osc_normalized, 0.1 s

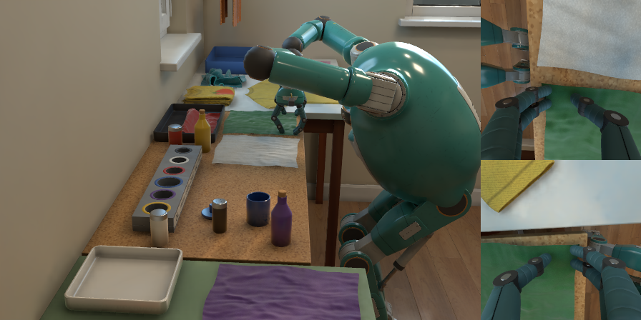R 357 -228 18, -1 -1 -100, -100 -7 1, 28, tips 0 -23 145, 12 22 146, -12 22 147. L 347 -19 17, 0 0 -100, 100 8 0, 28, tips 0 23 145, 12 -22 146, -12 -22 146. Base. Camera 224 1875 663, 14 -92 -37, -99 -15 0

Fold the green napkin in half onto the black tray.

[0.000, 0.000, 0.000, 0.000, 0.000, 0.000, 0.64, 0.000, 0.026, 0.000, 0.000, -0.026, 0.000, 0.000, -0.025, 0.000, 0.000, 0.000, 0.000, 0.000, 0.000, 0.000, 0.63, 0.000, -0.025, 0.000, 0.000, 0.020, 0.000, 0.000, 0.027, -0.001, 0.000, 0.000, 0.000]
